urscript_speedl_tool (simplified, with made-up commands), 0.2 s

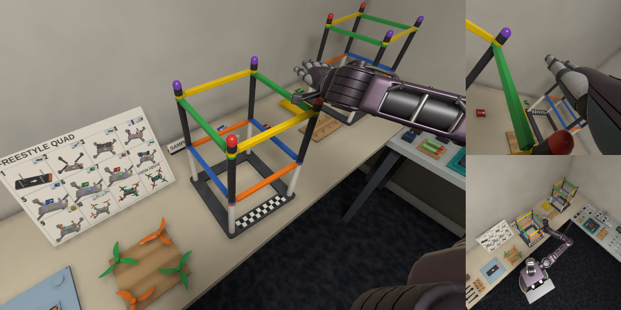R 187 322 503, 1 90 43, 4 -43 90, 24, tips 47 87 62, 22 120 81, 4 129 86, -15 121 82, -33 103 72. Base. Head -23 47. Camera 1481, 0 73 68, 100 0 0

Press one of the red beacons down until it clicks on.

speedl(in_tool([-0.013, -0.045, 0.058, 0.02, -0.01, 0.00]), a=5)
rq_move(178)
set_thumb([0.000, 0.000, 0.000])
set_index([0.000, 0.000, 0.000])
set_middle([0.000, 0.000, 0.000])
set_ring([0.000, 0.000, 0.000])
set_little([0.000, 0.000, 0.000])
set_base([0.000, 0.000, 0.00])
set_head([0.00, 0.00])
